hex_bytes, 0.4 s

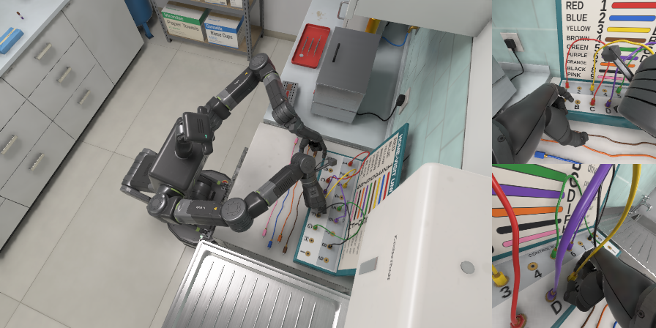R 226 1156 364, 27 96 1, 16 -4 -99, 9, tips 20 29 106, 18 63 108, 6 45 65, -10 43 57, -22 42 51. L 200 1084 540, 7 81 -59, -100 3 -8, 48, tips 15 -4 124, 15 -90 125, 7 -43 74, -10 -40 66, -22 -39 60. Base. Camera 1222, -6 90 43, 100 7 0

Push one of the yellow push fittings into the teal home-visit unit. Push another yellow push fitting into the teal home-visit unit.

8157F06A9800800800EC27F280C7FF8008008008007F98438017FA8318007F8836800800800800800800810800800800800800800800800800800800800800800800800800800
